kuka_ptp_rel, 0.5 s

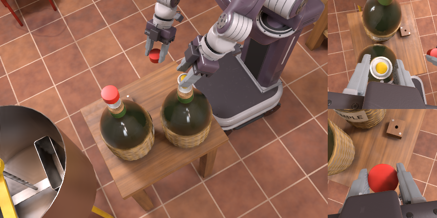R joints -30 22 40 107 0 -19 0, 418 17 221, 43 25 -87, 50 -87 0, 48. L joints 21 -16 37 116 51 26 -83, 416 243 412, 51 -17 -84, -32 -95 -1, 41. Torso joints 662. Base. Camera 624 669 1219, -13 -40 -91, -89 44 -7

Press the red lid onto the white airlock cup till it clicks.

R: PTP_REL {A1 -4.50, A2 -8.42, A3 -7.26, A4 2.06, A5 2.31, A6 13.51, A7 -2.27}
R: GRIP(42.0)
L: PTP_REL {A1 19.10, A2 0.44, A3 -3.35, A4 -3.05, A5 -7.88, A6 16.12, A7 -10.39}
